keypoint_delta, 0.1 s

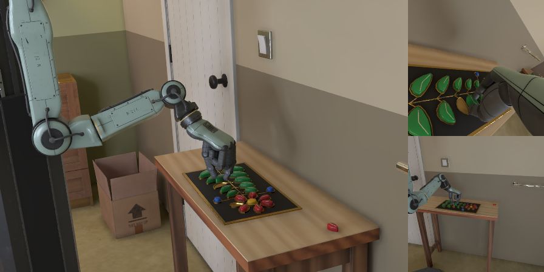R 11 527 1366, 0 100 -1, 90 0 -44, 6, tips 20 39 148, 21 73 151, 8 54 76, -13 52 68. Base. Camera 575, -2 29 96, 100 7 0

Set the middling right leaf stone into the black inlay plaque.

R495505515506501500493501501t501507498i501492498m500500500r500500500 B500500500
